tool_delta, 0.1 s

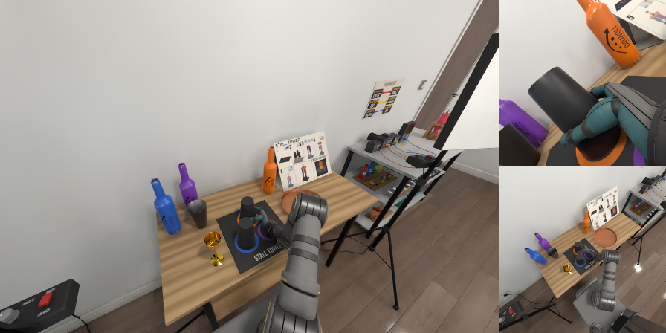R -12 653 554, -99 1 17, 17 2 99, 69, tips 13 -1 106, 17 81 106, 3 82 106. Base. Camera 706, 0 56 83, 100 0 0

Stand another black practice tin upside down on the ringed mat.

R500500500500500500487t499500500i500499500m500499500 B500500500
